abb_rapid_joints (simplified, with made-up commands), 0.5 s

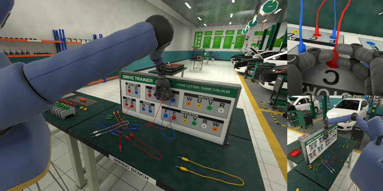R joints 114 8 -119 74 -71 21 37, 932 18 258, 15 -4 -99, -47 88 -11, 4, tips 0 -14 160, 15 11 160, -15 13 162. Torso joints 718. Base. Camera 257 -687 642, 53 78 -34, 83 -56 1
MoveAbsJ [114.1,7.5,-118.9,73.9,-70.7,21.1,37.1], v10, fine, tool0;
g_MoveTo 4.0;
Set_thumb [0.0,-14.5,159.7];
Set_index [15.2,10.8,159.7];
Set_middle [-15.2,13.1,161.5];
Set_torso [718.2];
Set_base [0.0,0.0,0.0];

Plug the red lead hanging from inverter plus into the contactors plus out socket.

MoveAbsJ [113.8,6.7,-119.2,72.0,-70.4,21.5,36.2], v20, fine, tool0;
g_MoveTo 0.0;
Set_thumb [0.0,6.4,144.8];
Set_index [15.2,-5.6,149.9];
Set_middle [-15.2,-6.8,149.7];
